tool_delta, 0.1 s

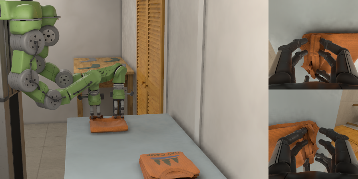R -222 590 2109, -1 91 41, -14 -41 90, 30, tips 19 -23 147, 18 23 147, -18 23 146, -18 -23 147. L -93 603 2132, -2 99 -11, 15 -11 -98, 30, tips 19 23 147, 18 -23 147, -18 -23 146, -18 23 147. Base. Camera 1425, 0 21 98, 100 0 0

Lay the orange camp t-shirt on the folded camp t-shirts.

R500502499494500500507t500496500i500504500m500503500r500496500 L499498499506500500507t500504500i500496500m500496500r500503500 B500500500
